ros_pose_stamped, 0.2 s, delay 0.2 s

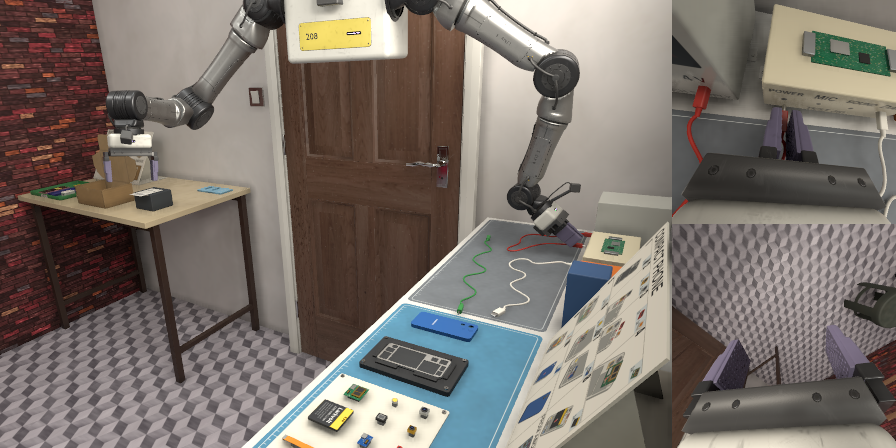R 474 -395 278, 17 3 -98, 81 -57 12, 94. L -28 624 51, 13 78 -62, 99 -16 0, 10. Base. Camera 1325 576 523, -85 -41 -32, -42 91 -5
right_pose: {position: {x: 0.4736, y: -0.3951, z: 0.2783}, orientation: {x: 0.882, y: 0.463, z: 0.083, w: 0.025}}
right_gripper: {position: 0.0940}
left_pose: {position: {x: -0.0284, y: 0.6243, z: 0.0511}, orientation: {x: -0.687, y: -0.581, z: -0.332, w: 0.283}}
left_gripper: {position: 0.0099}
base: {forward: 0.0000, left: 0.0000, turn_left: 0.000}

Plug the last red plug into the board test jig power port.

right_pose: {position: {x: 0.4736, y: -0.3950, z: 0.2783}, orientation: {x: 0.882, y: 0.463, z: 0.083, w: 0.025}}
left_pose: {position: {x: -0.0291, y: 0.6311, z: 0.0508}, orientation: {x: -0.687, y: -0.581, z: -0.333, w: 0.283}}
left_gripper: {position: 0.0003}
